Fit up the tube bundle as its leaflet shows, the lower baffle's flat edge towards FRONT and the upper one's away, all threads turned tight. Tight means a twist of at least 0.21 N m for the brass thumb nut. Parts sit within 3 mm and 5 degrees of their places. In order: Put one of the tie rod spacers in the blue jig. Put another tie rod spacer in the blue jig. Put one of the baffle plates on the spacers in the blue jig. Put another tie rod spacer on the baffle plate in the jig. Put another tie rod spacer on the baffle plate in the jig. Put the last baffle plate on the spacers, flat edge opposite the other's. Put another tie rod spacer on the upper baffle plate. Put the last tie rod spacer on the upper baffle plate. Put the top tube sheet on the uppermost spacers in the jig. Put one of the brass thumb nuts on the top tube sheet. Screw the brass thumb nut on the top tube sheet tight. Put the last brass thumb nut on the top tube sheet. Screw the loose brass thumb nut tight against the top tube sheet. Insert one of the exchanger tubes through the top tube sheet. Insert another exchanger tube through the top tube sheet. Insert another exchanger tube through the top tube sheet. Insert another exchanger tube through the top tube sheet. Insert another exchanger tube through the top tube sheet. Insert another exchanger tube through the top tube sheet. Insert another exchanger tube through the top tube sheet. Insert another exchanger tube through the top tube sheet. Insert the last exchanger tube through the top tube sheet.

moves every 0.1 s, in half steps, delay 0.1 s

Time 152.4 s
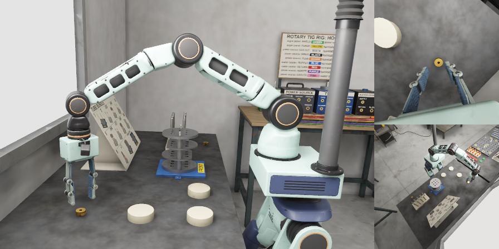C513 R422613476500600500428500430052e498504500

hold
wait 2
R502500502
hold
hold
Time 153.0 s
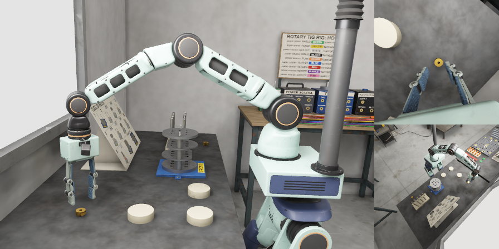C513 R423613476500600500428500430052e498503500

hold
R499518490
R498534482
R496540486
R498536496
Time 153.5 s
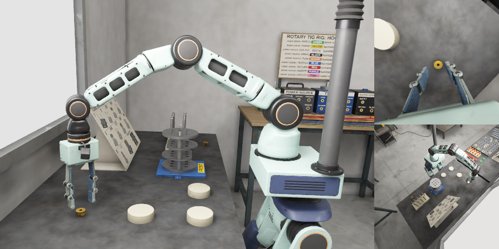C513 R422618474500600500428500430052e497507498

R500524500
R500514500
R500506500
hold
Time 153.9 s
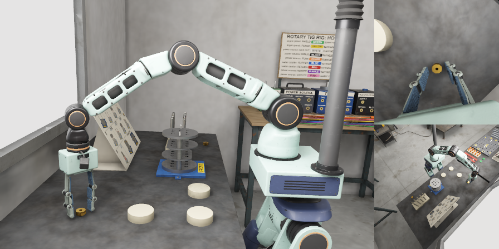C513 R422623474500600500428500430052e496509498

hold
hold
R500498500500500500460
R500500500500500500460
R500500500500500500460
